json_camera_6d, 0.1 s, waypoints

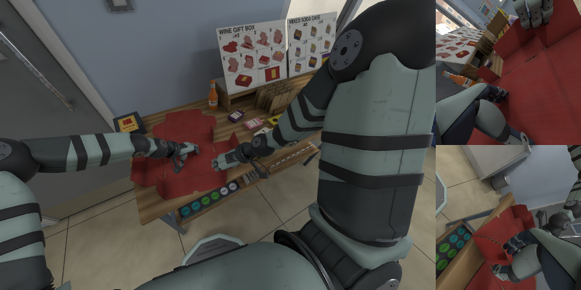R 25 87 568, -8 32 94, -97 19 -15, 32, tips 13 17 105, 17 62 106, 3 62 105, -11 62 102. L -126 61 660, 1 59 81, -66 62 -43, 81, tips 12 11 103, 18 -88 104, 4 -88 106, -10 -90 102. Base. Camera 1369, 0 -62 -78
{"right": {"position": [0.025, 0.087, 0.568], "rotation": [0.227, 0.929, -0.293, -0.970, 0.190, -0.151], "gripper": 0.032, "thumb": [0.013, 0.017, 0.105], "index": [0.017, 0.062, 0.106], "middle": [0.003, 0.062, 0.105], "ring": [-0.011, 0.062, 0.102]}, "left": {"position": [-0.126, 0.061, 0.660], "rotation": [0.754, 0.526, -0.393, -0.656, 0.617, -0.434], "gripper": 0.081, "thumb": [0.012, 0.011, 0.103], "index": [0.018, -0.088, 0.104], "middle": [0.004, -0.088, 0.106], "ring": [-0.010, -0.090, 0.102]}, "base": [0.000, 0.000, 0.000]}

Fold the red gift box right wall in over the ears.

{"right": {"position": [0.025, 0.085, 0.570], "rotation": [0.226, 0.928, -0.296, -0.970, 0.188, -0.152], "gripper": 0.033, "thumb": [0.015, 0.018, 0.105], "index": [0.017, 0.060, 0.106], "middle": [0.003, 0.062, 0.105], "ring": [-0.011, 0.062, 0.102]}, "left": {"position": [-0.127, 0.075, 0.672], "rotation": [0.751, 0.522, -0.404, -0.660, 0.584, -0.473], "gripper": 0.080, "thumb": [0.013, 0.008, 0.103], "index": [0.018, -0.089, 0.105], "middle": [0.003, -0.093, 0.107], "ring": [-0.010, -0.089, 0.102]}, "base": [0.001, 0.000, 0.000]}
